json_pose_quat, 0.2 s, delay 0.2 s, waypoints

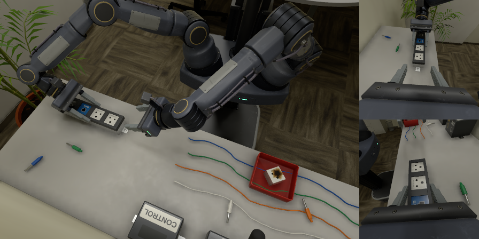R 454 -469 52, 7 78 -62, 99 -13 -4, 57. L 477 -276 140, -9 -80 -59, -99 12 0, 63. Base. Camera 800 -31 798, -47 -14 -87, -28 96 -1
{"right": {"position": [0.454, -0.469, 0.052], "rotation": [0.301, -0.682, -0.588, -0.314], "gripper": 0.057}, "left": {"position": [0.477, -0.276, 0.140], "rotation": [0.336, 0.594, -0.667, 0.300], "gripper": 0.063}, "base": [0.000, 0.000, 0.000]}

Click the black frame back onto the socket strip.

{"right": {"position": [0.454, -0.468, 0.053], "rotation": [0.300, -0.687, -0.585, -0.310], "gripper": 0.078}, "left": {"position": [0.477, -0.277, 0.140]}}
